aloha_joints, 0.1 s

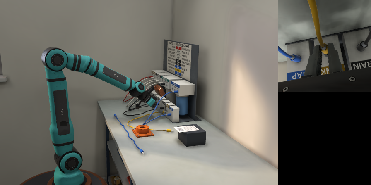R joints -11 -8 127 -34 19 42, 674 79 54, 72 -5 -70, 5 100 -1, 13. Camera -33 -1621 623, 30 92 -24, 95 -31 0
[-0.195, -0.147, 2.219, -0.590, 0.339, 0.729, 0.12]

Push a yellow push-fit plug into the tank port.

[-0.197, -0.139, 2.208, -0.594, 0.344, 0.736, 0.00]
